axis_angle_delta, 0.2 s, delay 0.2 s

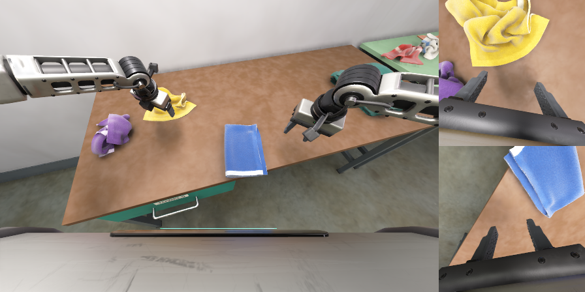R 395 -252 958, 21 3 -98, 42 90 12, 55. L 543 233 923, 35 6 -93, -33 -92 -19, 88. Base. Head 0 58. Camera 109 0 1338, 53 0 -85, 0 -100 0

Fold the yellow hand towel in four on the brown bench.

right position: 0.0 0.0 0.0
left position: 4.4 0.6 -3.0; rotation: -0.24 -0.26 0.93 17.4; gripper: 9.6
head: -0.1 -0.1
